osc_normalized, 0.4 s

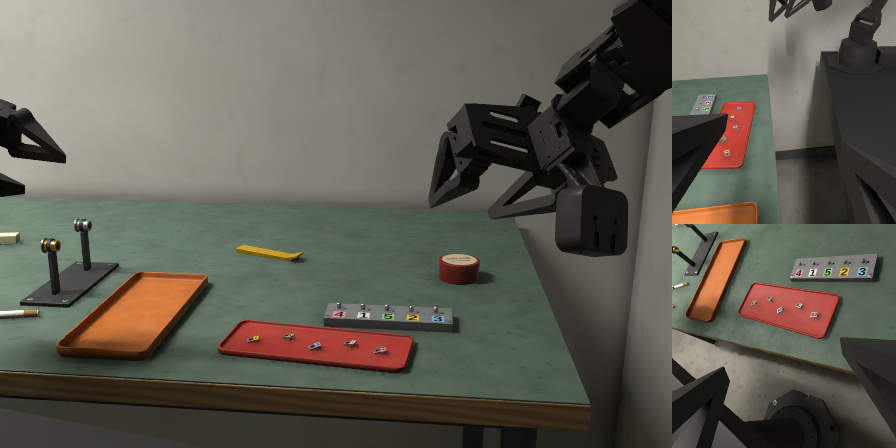R 321 -272 214, 40 61 -68, 65 -71 -26, 66. L 278 160 225, 8 -94 -32, -96 1 -26, 66. Camera -342 -360 384, 92 29 -27, 31 -95 0

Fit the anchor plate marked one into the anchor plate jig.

[0.260, 0.268, -0.163, -0.251, 0.018, 0.326, -0.53, 0.000, 0.000, 0.000, 0.000, 0.000, 0.000, -1.00]
